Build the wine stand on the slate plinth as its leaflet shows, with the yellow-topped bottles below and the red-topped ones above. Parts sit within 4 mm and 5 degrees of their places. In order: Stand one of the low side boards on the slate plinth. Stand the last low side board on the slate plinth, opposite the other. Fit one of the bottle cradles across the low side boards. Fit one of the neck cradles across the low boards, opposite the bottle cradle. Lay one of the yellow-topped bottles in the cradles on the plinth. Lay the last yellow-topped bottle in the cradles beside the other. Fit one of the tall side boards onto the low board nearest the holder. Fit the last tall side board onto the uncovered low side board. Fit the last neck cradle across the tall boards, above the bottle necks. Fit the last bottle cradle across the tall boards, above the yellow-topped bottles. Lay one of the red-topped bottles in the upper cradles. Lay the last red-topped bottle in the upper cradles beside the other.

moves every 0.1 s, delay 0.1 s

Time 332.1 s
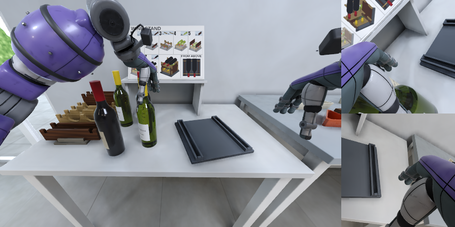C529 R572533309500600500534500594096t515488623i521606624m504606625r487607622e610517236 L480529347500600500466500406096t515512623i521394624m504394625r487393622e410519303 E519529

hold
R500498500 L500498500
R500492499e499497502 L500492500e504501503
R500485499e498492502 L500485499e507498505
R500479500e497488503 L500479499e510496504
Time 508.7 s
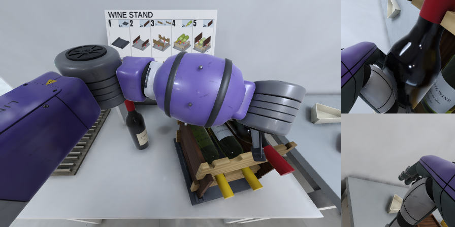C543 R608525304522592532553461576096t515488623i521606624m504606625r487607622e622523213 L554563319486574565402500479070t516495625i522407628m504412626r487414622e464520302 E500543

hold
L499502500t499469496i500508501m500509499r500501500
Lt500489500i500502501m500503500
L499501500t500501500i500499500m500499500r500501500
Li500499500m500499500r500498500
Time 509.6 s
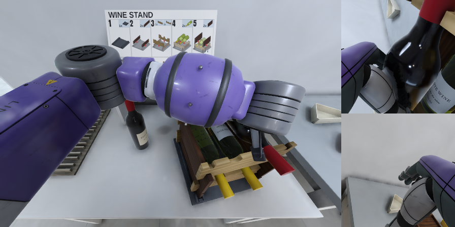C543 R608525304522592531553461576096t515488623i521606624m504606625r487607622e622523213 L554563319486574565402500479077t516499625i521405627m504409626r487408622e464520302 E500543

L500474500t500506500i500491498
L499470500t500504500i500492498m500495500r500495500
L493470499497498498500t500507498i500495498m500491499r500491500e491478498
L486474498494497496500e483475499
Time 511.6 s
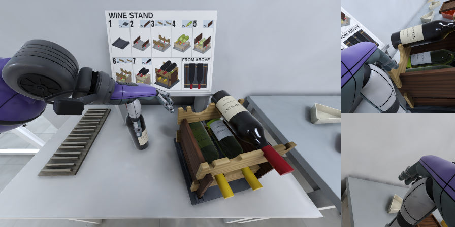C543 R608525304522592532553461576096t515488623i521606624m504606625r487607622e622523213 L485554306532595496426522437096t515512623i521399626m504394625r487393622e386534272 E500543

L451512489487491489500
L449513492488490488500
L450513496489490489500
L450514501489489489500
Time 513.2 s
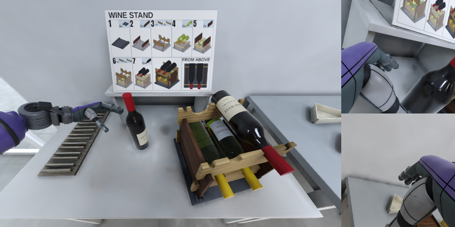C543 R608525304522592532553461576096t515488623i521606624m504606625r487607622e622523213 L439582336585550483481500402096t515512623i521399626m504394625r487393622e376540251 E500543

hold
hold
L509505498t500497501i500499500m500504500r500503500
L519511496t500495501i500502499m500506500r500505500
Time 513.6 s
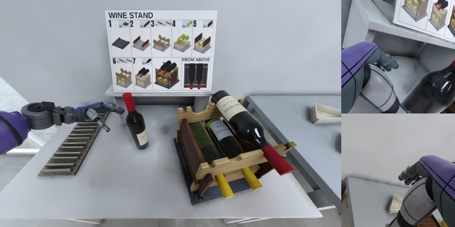C543 R608525304522592532553461576096t515488623i521606624m504606625r487607622e622523213 L440582337585550484481500402096t515512623i521399626m504394625r487393622e376541251 E500543

L526515494m500506500
L529516493t500495500i500504499m500506500r500504500
L529517494t499494500i500505500m500506500r500504500
L529517495t499494500i500507500m500506500r500504500
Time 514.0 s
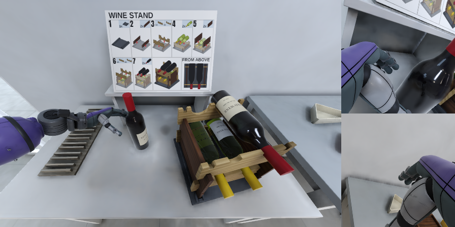C543 R608525304522592532553461576096t515488623i521606624m504606625r487607622e622523213 L451588334585550484481500402088t516505624i521403625m504402625r487399622e377543253 E500543

L527516495t500494500i500507500m500506500r500504500
L523514495t500494500i500506500m500506500r500504500
L513508498t500494500i500507500m500505500r500504500
L506503499t500494500i500502500m500505500r500504500
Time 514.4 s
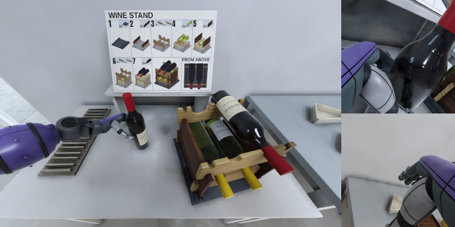C543 R608525304522592532553461576096t515488623i521606624m504606625r487607622e622523213 L461594332585550484481500402072t515497624i521410625m504410625r487405622e379548255 E500543

L502501499t500499500i500502500m500500501r500505500
L501501499t501485500i500509500m500504500r500509500
Lt502470497i500518499m500509499r500509500
L502501500t502459493i499524498m500513498
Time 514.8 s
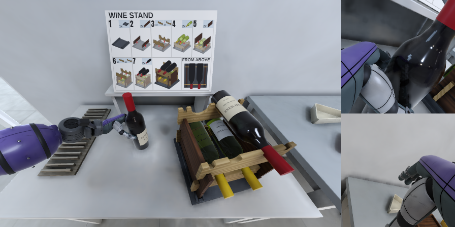C543 R608525304522592532553461576096t515488623i521606624m504606625r487607622e622523213 L462595332585550484481500402068t515494624i521412625m504411625r487412622e380548256 E500543

hold
Lt502459491i499525497m501514498r501505500
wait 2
L500489500
L501477499501500500500
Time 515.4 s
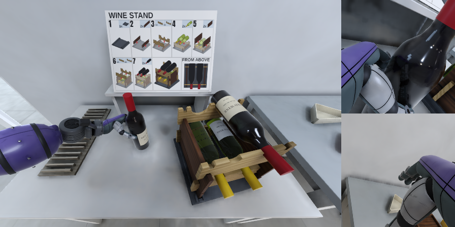C543 R608525304522592532553461576096t515488623i521606624m504606625r487607622e622523213 L462595332585550484481500402066t515493624i521413625m504412625r488413622e380548256 E500543

L506464499506502502500
L512457498511504506500t508459492
L516459496514505509500
L519463495515506510500t509459492r500505499
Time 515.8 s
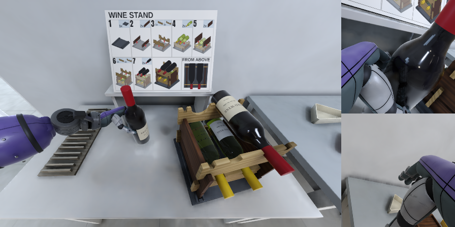C543 R608525304522592532553461576096t515488623i521606624m504606625r487607622e622523213 L465582331581557486477508403066t511494624i521414625m504411625r487412622e378543255 E500543

L519469494515506511500
L520470495515506511500
L520471494515505510500r500506500
L522469494515505509500
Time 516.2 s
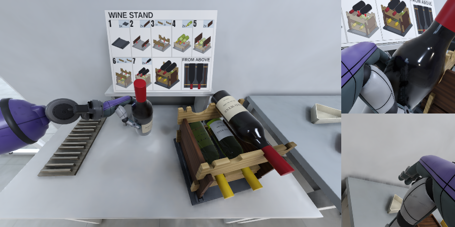C543 R608525304522592531553461576096t515488623i521606624m504606625r487607622e622523213 L473571329570571493467524409066t514494624i521414625m504412625r487413621e378535258 E500543

L522468493515505509500
L523467493516505509500e506489512
L523466493517505510500e506489513
L523467493517505510500e508490515
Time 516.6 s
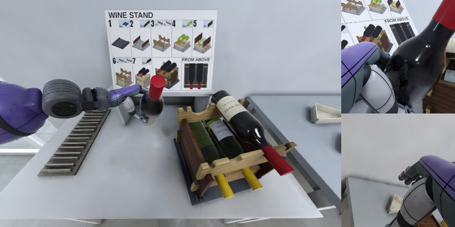C543 R608525304522592531553461576096t515488623i521606624m504606625r487607622e622523213 L482560327560580505456538419066t516494624i521414625m504413625r487414622e379530262 E500543

L523469493516505510500e511490518
L523470493516505510500e512489519
L524473493516505510500e515489521
L526475492517506510500e517488522
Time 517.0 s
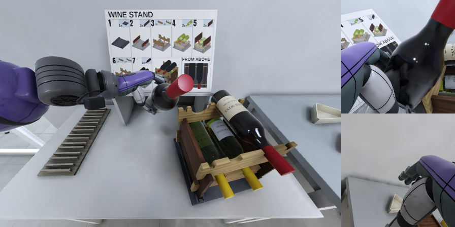C543 R608525304522592531553462576096t515488623i521606624m504606625r487607622e622523213 L491548324549585521445549432066t517495624i521414625m504413625r487415622e383526269 E500543

L529480492517506510500e520491525
L533484491517507510500t500458491m500511498r501504500e525491528
L536490490517506509500e528492529
L538494489517506509500e533493530
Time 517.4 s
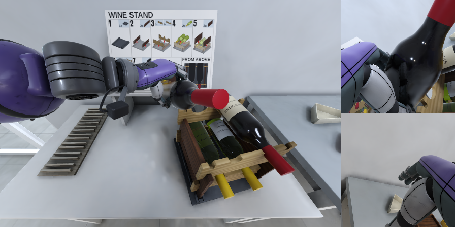C543 R608525304522592531553461576096t515488623i521606624m504606625r487607622e622523213 L503541322540584537432554450066t518495624i521414625m504414625r487416622e392523280 E500543

L540499487517506510500e538494531
L540503487516506510500t499458491e543498530
L539507487516506509500e543499526
L538513486515506509500t498458491e543503524
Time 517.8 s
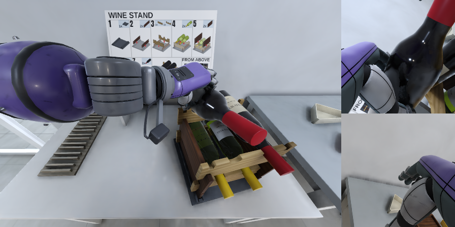C543 R608525304522592531553461576096t515488623i521606624m504606625r487607622e622523213 L520542318533578553421554469066t518495624i521414625m504414625r487416622e407521292 E500543

L528514489512505507500e534506516
L517516493507503504500e521510509
L507509497504502501500t497457491e510507503
Le502502501
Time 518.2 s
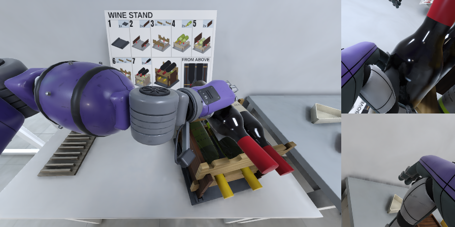C543 R608525304522592532553461576096t515488623i521606624m504606625r487607622e622523213 L529549315530573562416550481066t518495624i521414625m504414625r488416622e421524299 E500543

L499497499501500500500t496457491i499523497m501511498
hold
hold
L499502498503500501500
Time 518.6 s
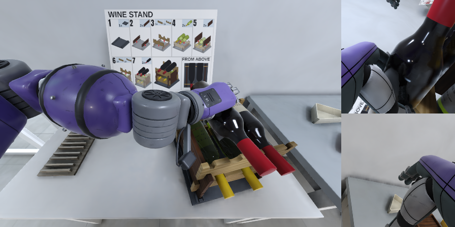C543 R608525304522592531553461576096t515488623i521606624m504606625r487607622e622523213 L530549314530572563415551483066t517495624i521414625m504413625r488416622e422525299 E500543

L499506497505499502500
L499510497504499502500
L499511498
L499513498
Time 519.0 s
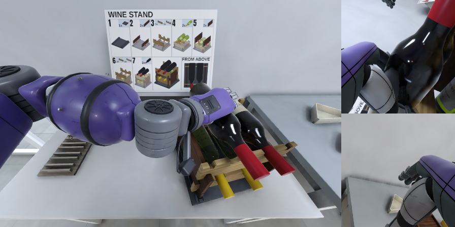C543 R608525304522592531553461576096t515488623i521606624m504606625r487607622e622523213 L530553314528569566415550484066t516495624i521414625m505413625r488416622e423527300 E500543

L499512499t497458491e500510499
L500511499e500508499
L500509499e500507499
L500507498e500505500
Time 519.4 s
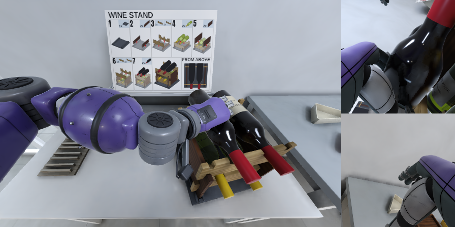C543 R608525304522592532553461576096t515488623i521606624m504606625r487607622e622523213 L530559314528569566415550484066t516495624i522414625m505413625r488416622e423533300 E500543

L499506498e500505500
L500503498e500503500
L500501499e500501500
L499501499e499501499
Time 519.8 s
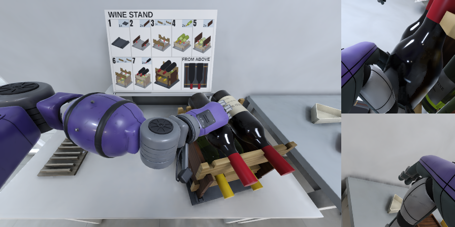C543 R608525304522592532553461576096t515488623i521606624m504606625r487607622e622523213 L530563314528569566415550484066t516495624i522414625m505413625r488416622e423535299 E500543

L499501499e499500500
Le499500500
hold
hold
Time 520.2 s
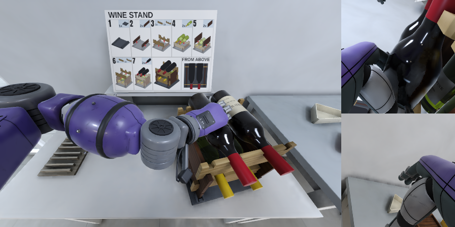C543 R608525304522592531553461576096t515488623i521606624m504606625r487607622e622523213 L530563314528569566415550484066t515494624i521414625m504413625r487415622e423536299 E500543

hold
L499502500t498478498i500512499m500506499r501502500
L499501500t501500500i500501500m500501500r500501500
Lt500501500i500499500m500499500r500499500
L499500500t500502500i500499500m500499500r500499500
L498500499t500502500i500499500m500498500r500498500
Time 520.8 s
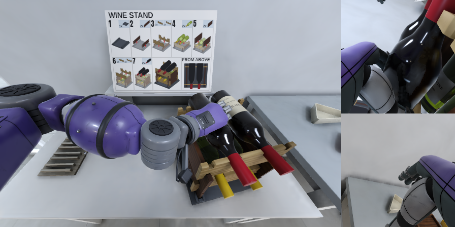C543 R608525304522592532553461576096t515488623i521606624m504606625r487607622e622523213 L530563314528569567415550484070t515496624i522412625m504411625r487414622e423536299 E500543

L498498499t500502500i500498500m500498500r500497500
L495492499t500507500i499493500m500492500r500492500
L492486498t500509500i499489500m500488500r500489500e492487498
L489481497t500506500m500492500e488481497
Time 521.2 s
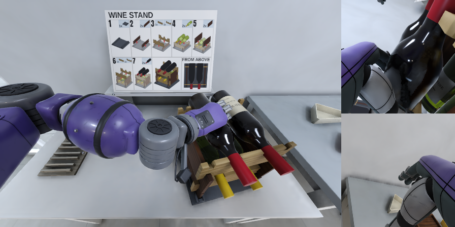C543 R608525304522592532553461576096t515488623i521606624m504606625r487607622e622523213 L529562314528569567415550484077t515500624i521408625m504407625r487409622e422535299 E500543

L487477497t500501500i500499500m500499500r500497500e485478496
L485471499500501500500t500504500i500497500m500497500r500495500e482474493
L483468504499501501500t500507499i500494499m500494500r500492500
L480466513497502502500i500495499
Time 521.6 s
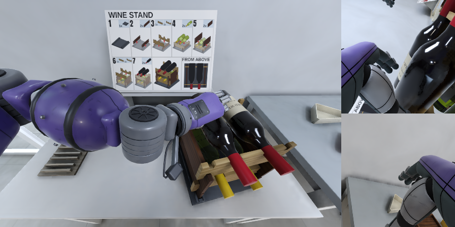C543 R608525304522592531553462576096t515488623i521606624m504606625r487607622e622523213 L524552313528569566415550485092t515507624i521399625m504399625r487400622e416526297 E500543

L477466520497502502500
L470469522
L463474521500500499500e463481467
L457482516502499498500e462492464
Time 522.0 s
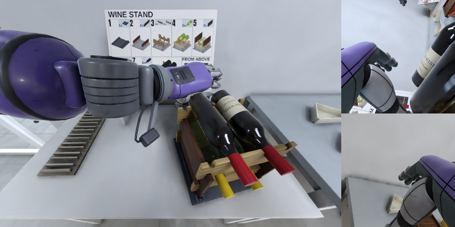C543 R608525304522592532553461576096t515488623i521606624m504606625r487607622e622523213 L514539320528572564413547485096t515512623i521394624m504394625r487393622e404514289 E500543

L456488512503498498500
L464495506502498499500
L475495503
L488498501
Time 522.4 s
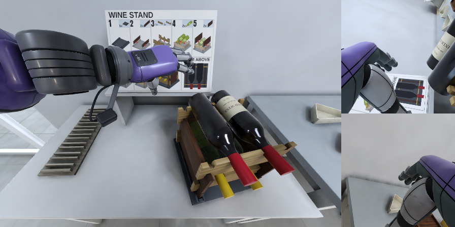C543 R608525304522592532553461576096t515488623i521606624m504606625r487607622e623523213 L497533325529569566415550485096t515512623i521394624m504393625r487393622e389513275 E500543

L496499501
hold
L500501500
hold
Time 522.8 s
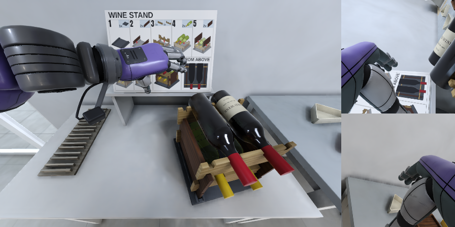C543 R608525304522592532553461576096t515488623i521606624m504606625r487607622e622523213 L494533326529569567415550485096t515512623i521394624m504393625r487393622e387513272 E500543

hold
hold
hold
hold
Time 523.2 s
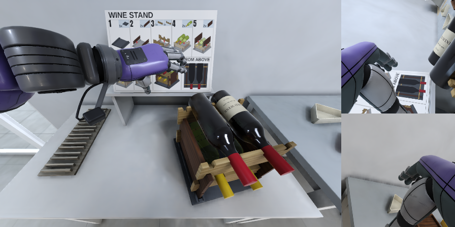C543 R608525304522592532553461576096t515488623i521606624m504606625r487607622e622523213 L494533326528569567415550485096t515512623i521394624m504393625r487393622e387513272 E500543

hold
hold
hold
hold
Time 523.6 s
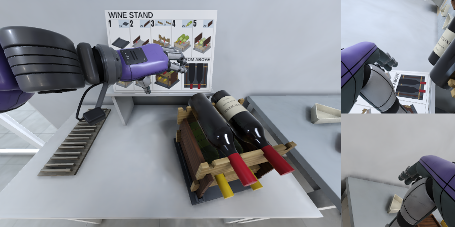C543 R608525304522592532553461576096t515488623i521606624m504606625r487607622e622523213 L494533326528569567415550485096t515512623i521394624m504393625r487393622e387513272 E500543

done
